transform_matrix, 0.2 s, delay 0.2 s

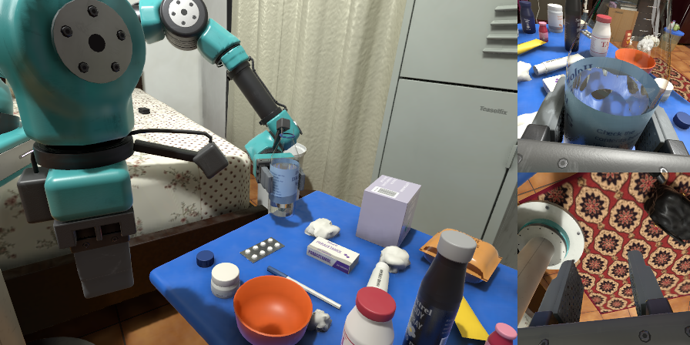R 481 -322 834, 0 0 -100, 37 -93 0, 46. L 710 25 760, 16 -99 -3, -99 -16 -1, 59. Camera 596 -570 1025, 9 92 -38, 100 -8 4
right matrix: 0.928 0.372 0.002 0.481 0.372 -0.928 0.000 -0.322 0.002 0.001 -1.000 0.834; gripper: 0.046
left matrix: -0.008 -0.988 0.157 0.710 -0.030 -0.156 -0.987 0.025 1.000 -0.012 -0.028 0.760; gripper: 0.059

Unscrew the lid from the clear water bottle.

right matrix: 0.928 0.372 0.002 0.481 0.372 -0.928 -0.001 -0.322 0.002 0.001 -1.000 0.834
left matrix: -0.032 -0.994 0.102 0.702 -0.241 -0.091 -0.966 -0.003 0.970 -0.056 -0.236 0.762; gripper: 0.057
